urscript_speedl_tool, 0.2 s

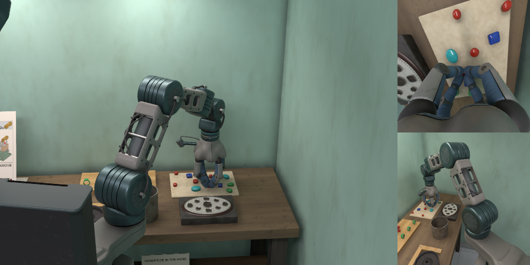R 42 922 1628, 0 100 0, 80 0 60, 7, tips 0 -13 157, 13 0 157, 0 13 157, -13 0 157. Base. Camera 951, 0 42 91, 100 -1 0

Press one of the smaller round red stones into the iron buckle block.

speedl(in_tool([0.000, -0.001, -0.024, 0.00, 0.00, 0.00]), a=5)
rq_move(228)
set_thumb([0.000, -0.023, 0.001])
set_index([0.022, 0.000, 0.001])
set_middle([0.000, 0.016, 0.001])
set_ring([-0.022, 0.000, 0.001])
set_base([0.000, 0.000, 0.00])
